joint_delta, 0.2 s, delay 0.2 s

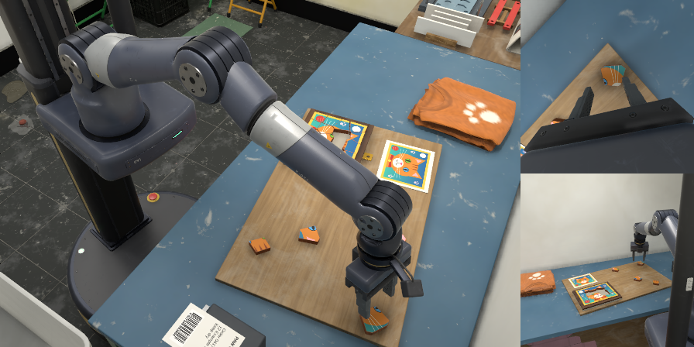R joints -4 75 30 -3 63 14, 766 42 60, 21 -3 -98, -16 -99 -1, 55. Torso joints 536. Base. Camera 844 -360 798, -44 49 -75, 75 67 0

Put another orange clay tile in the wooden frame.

R516556405493527518500 B500500500
